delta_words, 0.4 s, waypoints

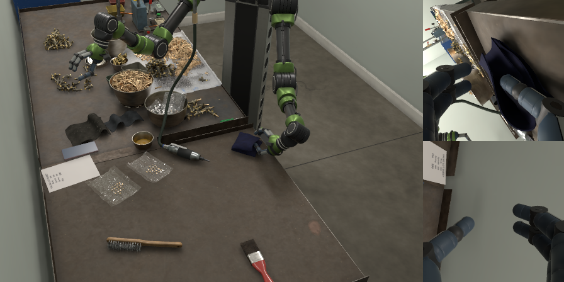R -521 931 1539, -56 39 -73, -24 -92 -31, 45, tips 0 -32 145, 12 31 146, -12 31 146. L 233 1241 1497, -58 40 71, -19 77 -60, 34, tips 0 17 145, 12 -34 147, -12 -34 146. Camera 1286, 2 64 77, 100 -2 0

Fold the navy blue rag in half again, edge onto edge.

R right 0 open 1t500500500i500500500m500500500 L left 4 up 4 away 26 tipaway 1 ccw 3 tipright 1 open 1t500499500i500500500m500500500
